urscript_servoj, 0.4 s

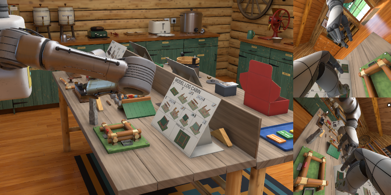R joints 70 44 -99 131 3 -56 66, 505 33 242, 38 6 -92, 44 87 23, 20, tips 14 26 135, 16 76 135, 6 47 79, -11 44 71. L joints 25 57 -39 129 55 -47 -16, 562 165 225, 36 -12 -92, -26 94 -22, 20, tips 14 -25 134, 16 -76 135, 7 -47 79, -11 -43 71. Torso joints 851. Base. Camera 91 -1307 729, 36 88 -32, 93 -38 0
servoj([1.2230, 0.7737, -1.7226, 2.2881, 0.0470, -0.9860, 1.1495]) # right
rq_move(207) # right
set_thumb([0.014, 0.026, 0.135]) # right
set_index([0.016, 0.076, 0.135]) # right
set_middle([0.006, 0.047, 0.079]) # right
set_ring([-0.011, 0.044, 0.071]) # right
servoj([0.4370, 0.9946, -0.6798, 2.2488, 0.9642, -0.8155, -0.2855]) # left
rq_move(206) # left
set_thumb([0.014, -0.025, 0.134]) # left
set_index([0.016, -0.076, 0.135]) # left
set_middle([0.007, -0.047, 0.079]) # left
set_ring([-0.011, -0.043, 0.071]) # left
set_torso([0.851])
set_base([0.000, 0.000, 0.0000])

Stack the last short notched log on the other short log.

servoj([1.3046, 0.5168, -1.7345, 2.1655, 0.1442, -0.9844, 1.0869]) # right
set_thumb([0.014, 0.026, 0.134]) # right
set_middle([0.007, 0.047, 0.079]) # right
servoj([0.4082, 1.1534, -0.4827, 2.2922, 1.1083, -0.7801, -0.1443]) # left
rq_move(205) # left
set_thumb([0.015, -0.026, 0.134]) # left
set_middle([0.007, -0.047, 0.080]) # left
set_base([0.000, 0.000, 0.0001])
